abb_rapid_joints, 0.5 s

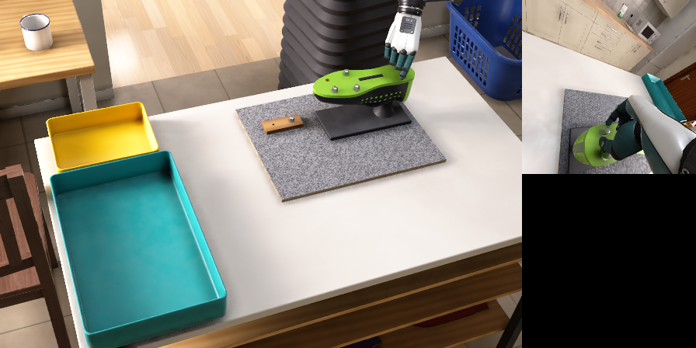R joints 36 -8 78 -32 -87 38, 595 -235 1015, -1 0 -100, 75 -66 -1, 11, tips 14 28 124, 15 66 125, 7 43 70, -10 40 62, -22 39 56. Torso joints 442. Base. Camera 1707 -1240 2097, -62 34 -71, 45 89 4
MoveAbsJ [36.3,-8.4,78.5,-31.6,-86.6,38.2], vmax, fine, tool0;
g_MoveTo 11.4;
Set_thumb [14.5,27.8,124.0];
Set_index [15.4,65.5,124.9];
Set_middle [6.5,43.0,70.0];
Set_ring [-9.8,40.5,61.9];
Set_little [-21.8,39.3,56.0];
Set_torso [442.4];
Set_base [0.0,0.0,0.0];

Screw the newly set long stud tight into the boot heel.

MoveAbsJ [36.0,7.1,86.4,21.2,-88.3,-20.9], vmax, fine, tool0;
Set_thumb [14.7,28.0,124.0];
Set_index [15.2,65.9,124.9];
Set_middle [6.5,43.5,74.2];
Set_ring [-9.8,41.1,65.7];
Set_little [-21.8,39.3,59.0];
